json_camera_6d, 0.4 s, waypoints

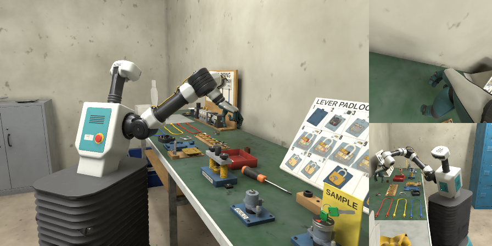R 253 10 1390, 6 97 24, 97 0 -23, 54, tips 15 12 125, 24 81 126, 6 81 125, -10 40 66, -21 39 60. Base. Camera 365, -2 -98 -19
{"arm": {"position": [0.253, 0.010, 1.390], "rotation": [0.228, -0.243, 0.943, 0.972, 0.002, -0.235], "gripper": 0.054, "thumb": [0.015, 0.012, 0.125], "index": [0.024, 0.081, 0.126], "middle": [0.006, 0.081, 0.125], "ring": [-0.010, 0.040, 0.066], "little": [-0.021, 0.039, 0.060]}, "base": [0.000, 0.000, 0.000]}

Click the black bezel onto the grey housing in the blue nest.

{"arm": {"position": [0.216, 0.001, 1.468], "rotation": [-0.219, -0.311, 0.925, 0.976, -0.049, 0.214], "gripper": 0.054, "thumb": [0.014, 0.012, 0.125], "index": [0.024, 0.082, 0.126], "middle": [0.006, 0.082, 0.125], "ring": [-0.010, 0.040, 0.066], "little": [-0.021, 0.039, 0.059]}, "base": [0.000, 0.000, 0.001]}
